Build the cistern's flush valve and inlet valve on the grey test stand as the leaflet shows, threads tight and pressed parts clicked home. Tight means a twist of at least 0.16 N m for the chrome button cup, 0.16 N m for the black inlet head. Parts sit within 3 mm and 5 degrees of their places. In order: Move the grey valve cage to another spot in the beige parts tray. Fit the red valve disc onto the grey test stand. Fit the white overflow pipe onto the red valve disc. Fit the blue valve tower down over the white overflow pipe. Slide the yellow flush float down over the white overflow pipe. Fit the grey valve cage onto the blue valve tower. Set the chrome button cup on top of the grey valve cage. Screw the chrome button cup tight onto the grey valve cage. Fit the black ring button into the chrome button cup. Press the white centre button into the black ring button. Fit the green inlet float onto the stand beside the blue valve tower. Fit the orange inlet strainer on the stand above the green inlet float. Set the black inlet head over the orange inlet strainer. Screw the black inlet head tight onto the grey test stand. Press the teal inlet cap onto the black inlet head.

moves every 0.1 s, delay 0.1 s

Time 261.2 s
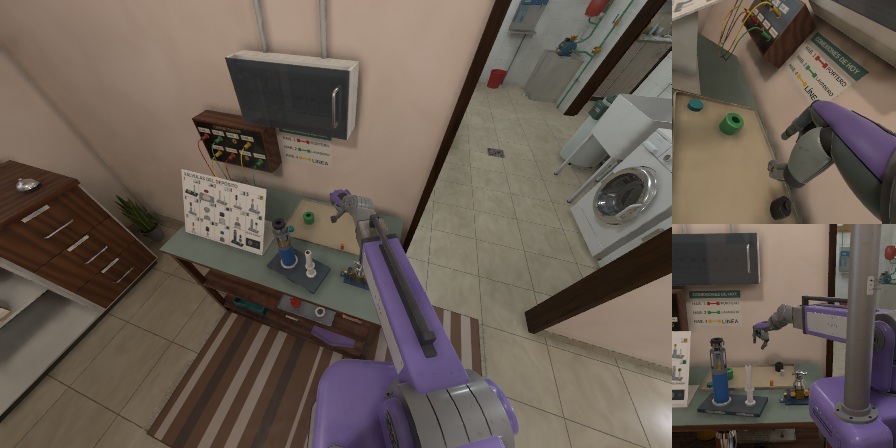C550 R504677421492595530454470583018t515522622i515574623m506537587r491531578l482532570e530637360 E504549

R541530509486502496500
R538530507483501496500
R535530505483501497500
R532530503486501497500
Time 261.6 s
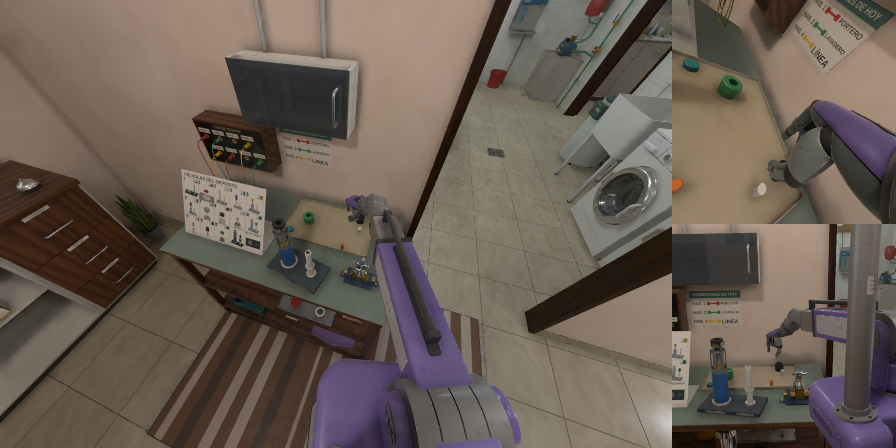C550 R520689424498599511454489588018t515522622i515575623m506537587r491531578l482532570e540641372 E504549

R523527502491501498500
R512523500496500499500
R505515499
R502506499
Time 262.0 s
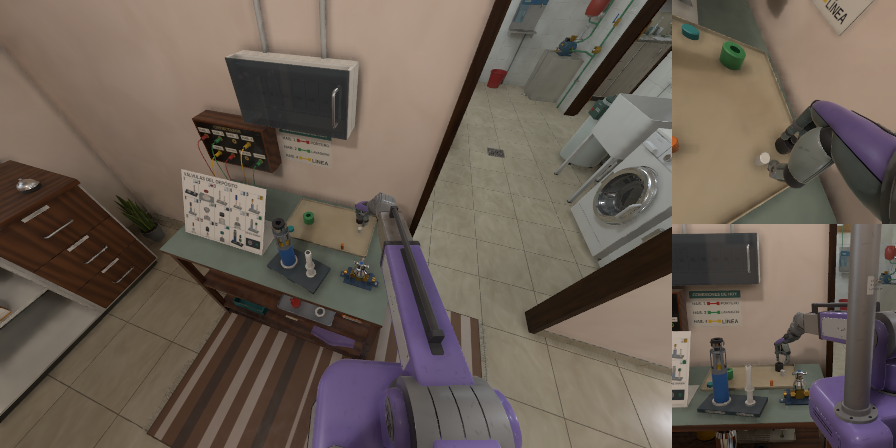C550 R528700424500600500455500589018t515522622i515575623m506537587r491531578l482532570e545647376 E504549

hold
hold
hold
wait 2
R500512500
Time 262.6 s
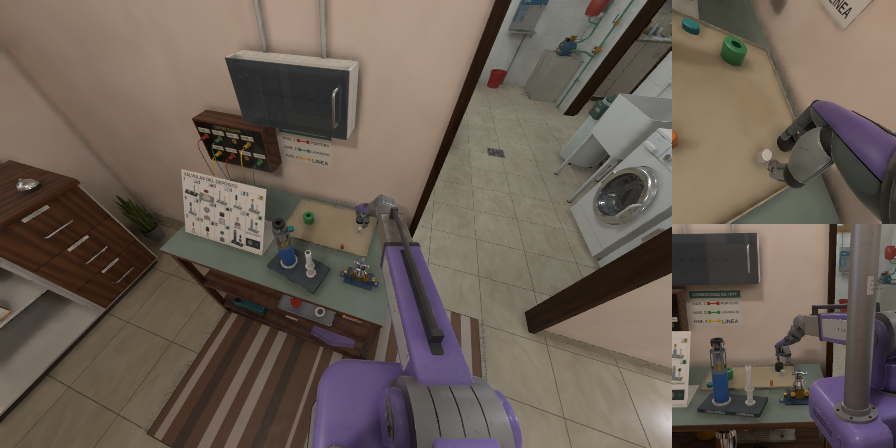C550 R528700424500600500455500589018t515522622i515575623m506537587r491531578l482532570e545647376 E504549

R500523500
R500527499
R500521499500501500500
R501513499
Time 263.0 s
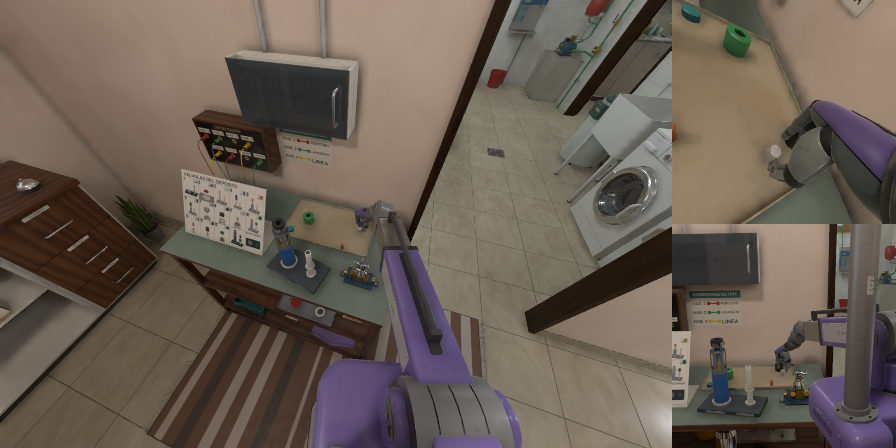C550 R528710424500600500455500589018t515522622i515575623m506537587r491531578l482532570e544655377 E504549

hold
R501501499
Rt500501500i501492499
Rt500505500i501489499
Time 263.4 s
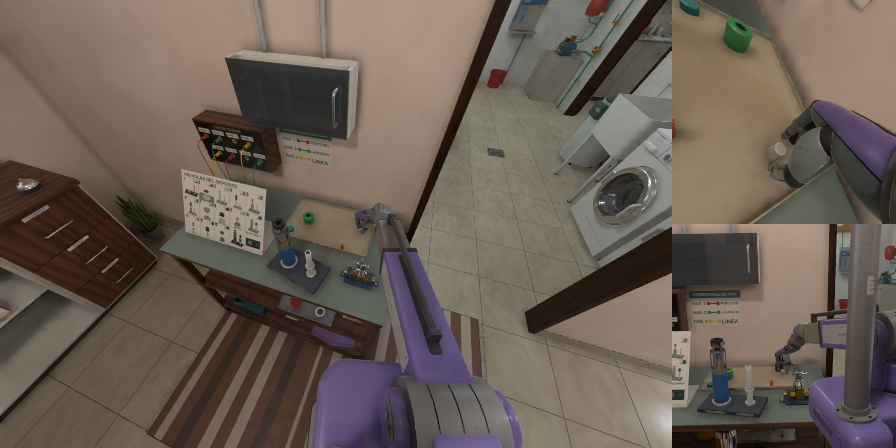C550 R528711424500600500456500590017t515522622i515572623m506537587r491531578l482532570e544656377 E504549

Ri501492499
Rt500504500i500498500
Rt500504500
Rt500504500
Rt500504500i500498500
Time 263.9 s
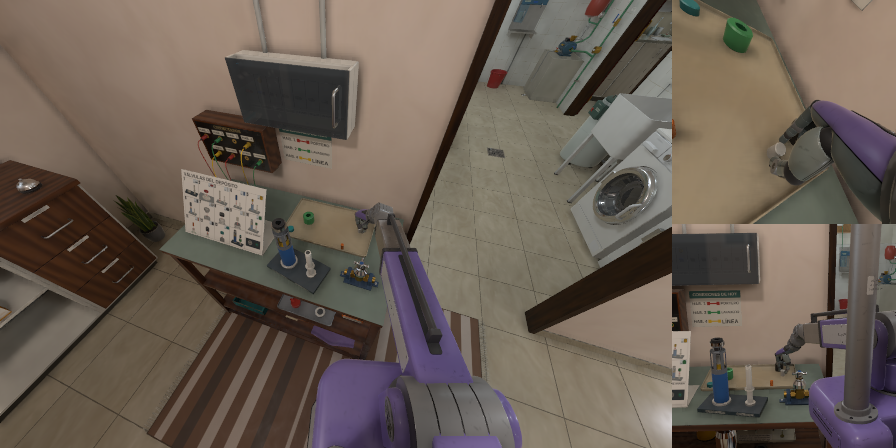C550 R528711424500600500456500590008t515528622i516566623m506537587r491531578l482532570e544656377 E504549

Rt500505500i500497500
Rt500505500
Rt500502500i500499500
Rt500503498i501495499m500499499r500500498l501500499
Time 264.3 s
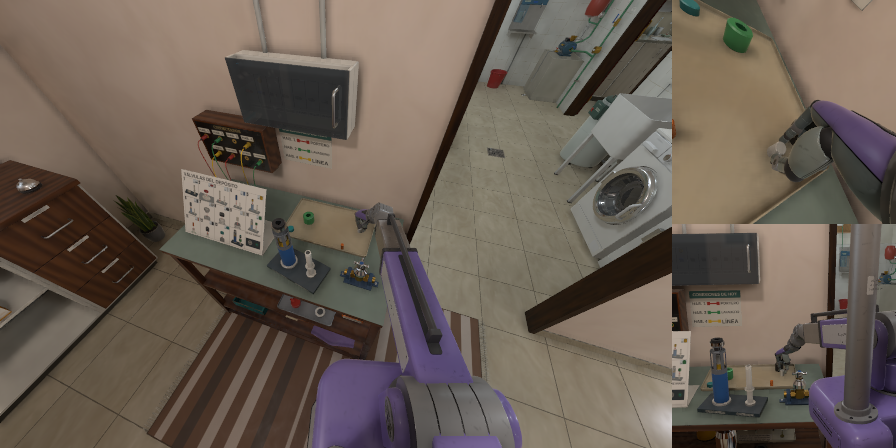C550 R528711424500600500456500590003t515532622i515564623m506537587r491531578l482532570e544656377 E504549

Rt500504498i501494499m500498496r500499496l501499497
Rt500505498i501494499l501499496
Rm501498496r500499496l501499496
Rm501498496r500499496l501500496
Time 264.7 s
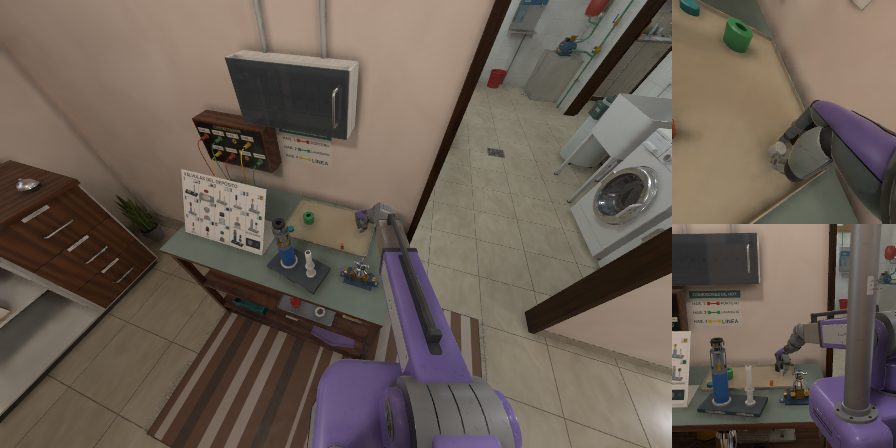C550 R528711424500600500456500590002t515532622i516563622m506535583r491531575l482531567e544656377 E504549

Rm500499496r500499496l501500497
Rm500499497r500499496
Rm500500497r500500496
R500495499
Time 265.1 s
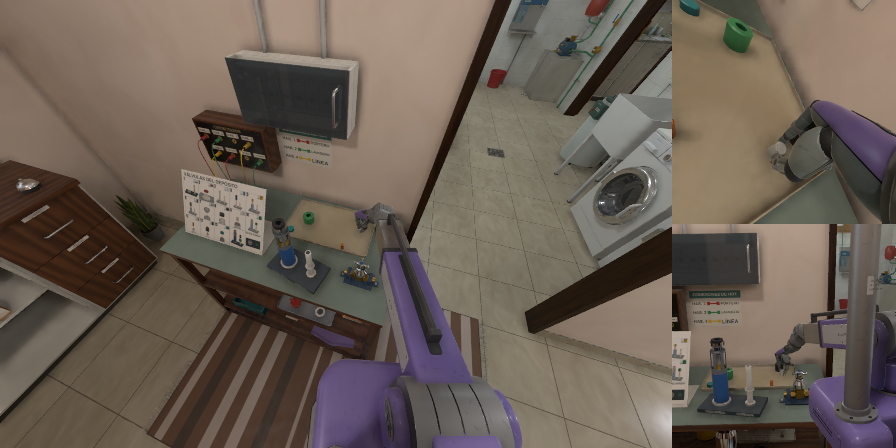C550 R528711424500600500456500590001t515532622i516563622m507533578r492530571l483531563e544656377 E504549

R499485499
R493475498503499501500
R482468497507499501500
R474467495512499502500
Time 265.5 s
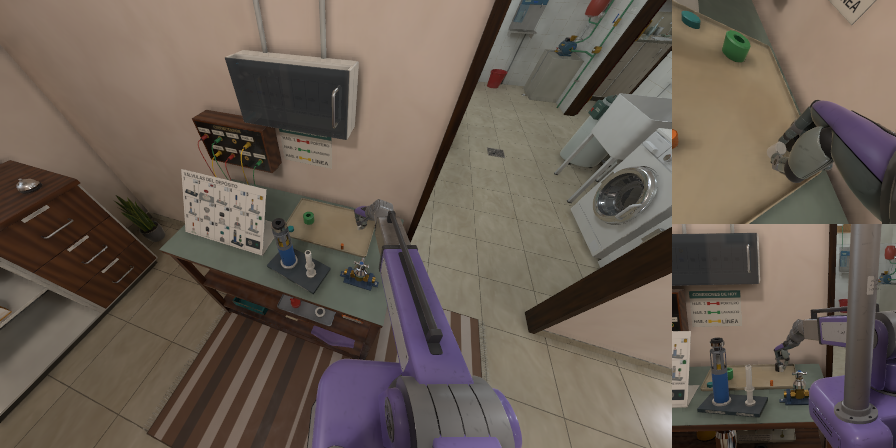C550 R525702424499600504455496589001t515532622i516563622m507533577r492530570l483531562e542649374 E504549

R470467494516499502500
R468468492518498503500
R464467491517497504500
R462466490512497504500
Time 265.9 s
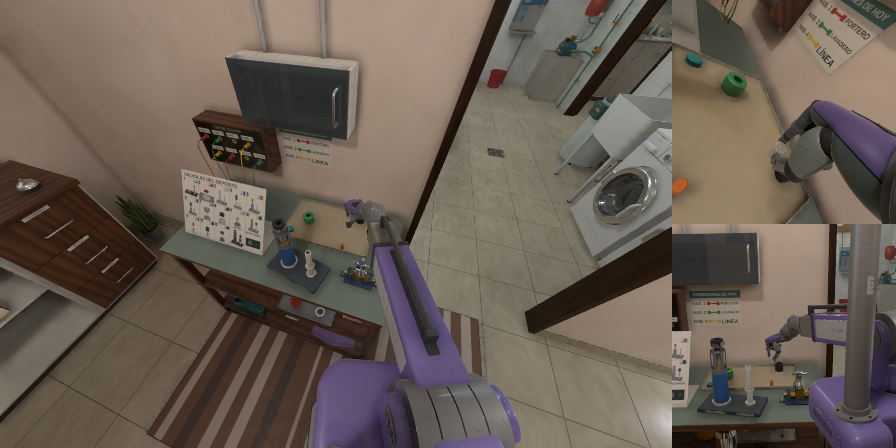C550 R511688422495596526453475585001t515532622i516563622m507533577r492530570l483531562e533643362 E504549

R461465489506497503500
R459464488502496502500
R459464486500495501500t501505499l501500500
R461465483500495501500
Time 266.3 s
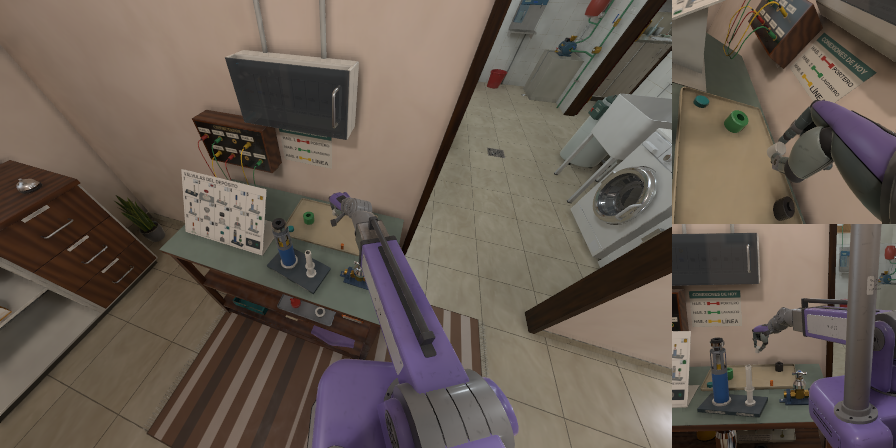C550 R494673417492595531450469581001t515532622i516563622m507533577r492530570l483531562e521633357 E504549

R462466481499496502500
R462466479499496502500
R463467477499496501500
R464468474499496501500
